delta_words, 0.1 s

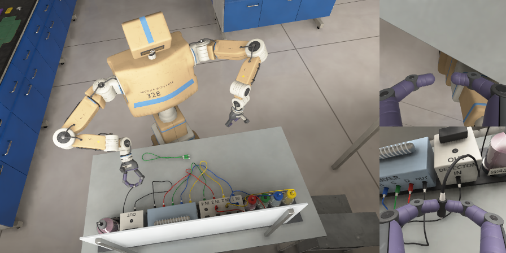R -388 1159 417, 19 65 -73, -97 23 -5, 6, tips 0 -12 129, 0 10 130. L 150 1141 778, -9 99 10, -77 0 -64, 21, tips 0 19 130, 0 -19 131. Base. Camera 1312, -7 83 56, 100 9 0

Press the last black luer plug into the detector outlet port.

R left 4 up 8 near 14 tipnear 6 cw 2 tipleft 1 close 6t500517488i500472478 L left 1 up 1 open 1t500500500i500500500 B500500500
